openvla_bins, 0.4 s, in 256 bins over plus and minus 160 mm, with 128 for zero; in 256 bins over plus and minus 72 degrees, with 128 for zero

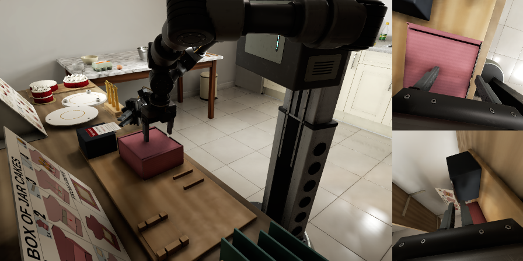R -300 -36 1017, -35 48 -80, 4 87 50, 14. L -136 13 902, -13 81 57, 78 -27 56, 85. Base. Camera 528, 1 -89 -46

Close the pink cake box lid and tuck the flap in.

123 134 117 128 128 128 33 128 122 125 128 127 127 197 128 128 128
